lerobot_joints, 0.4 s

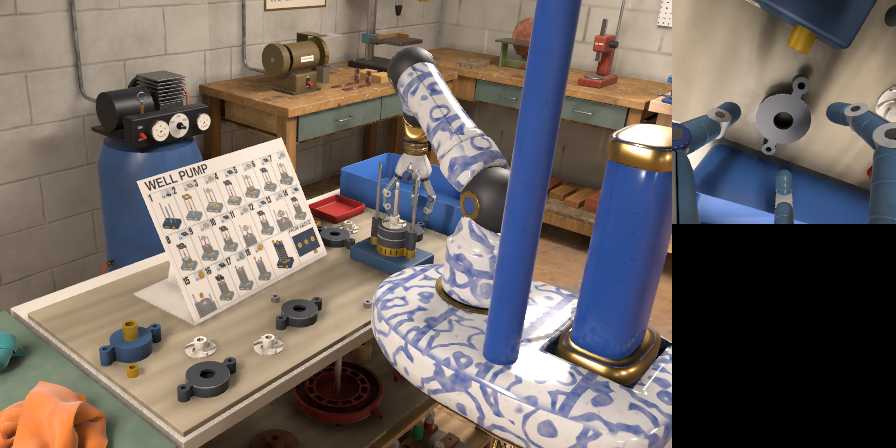R joints 21 58 -37 76 37 59 -59, 477 -377 94, -1 1 -100, 100 -9 -2, 88, tips 0 -52 147, 45 26 147, -45 26 146. Torso joints 578. Base. Camera -420 961 737, 60 -70 -40, -75 -66 4
{"j1.pos": 20.8, "j2.pos": 58.2, "j3.pos": -37.1, "j4.pos": 75.6, "j5.pos": 36.6, "j6.pos": 59.2, "j7.pos": -59.0, "grip.pos": 62, "thumb_x.pos": 0.0, "thumb_y.pos": -52.3, "thumb_z.pos": 146.9, "index_x.pos": 44.7, "index_y.pos": 25.9, "index_z.pos": 146.7, "middle_x.pos": -45.0, "middle_y.pos": 26.1, "middle_z.pos": 146.2, "t1.pos": 578.3, "forward.pos": 0.0, "left.pos": 0.0, "turn_left.pos": 0.0}

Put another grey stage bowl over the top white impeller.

{"j1.pos": 23.3, "j2.pos": 61.9, "j3.pos": -33.9, "j4.pos": 73.8, "j5.pos": 36.7, "j6.pos": 55.2, "j7.pos": -65.3, "grip.pos": 62, "thumb_x.pos": 0.0, "thumb_y.pos": -52.1, "thumb_z.pos": 146.4, "index_x.pos": 45.0, "index_y.pos": 26.2, "index_z.pos": 146.6, "middle_x.pos": -45.0, "middle_y.pos": 26.2, "middle_z.pos": 146.1, "t1.pos": 578.3, "forward.pos": -0.1, "left.pos": 0.2, "turn_left.pos": 0.0}
